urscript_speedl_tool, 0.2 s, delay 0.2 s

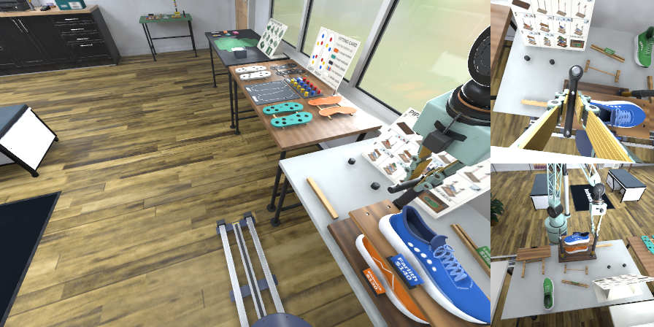R 466 391 294, 29 95 9, 30 0 -95, 18. Base. Head 37 48. Camera 731, 0 74 67, 100 0 0

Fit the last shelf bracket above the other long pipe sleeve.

speedl(in_tool([0.001, -0.001, 0.002, 0.00, 0.00, 0.00]), a=5)
rq_move(255)
set_base([0.000, 0.000, 0.00])
set_head([0.00, 0.00])
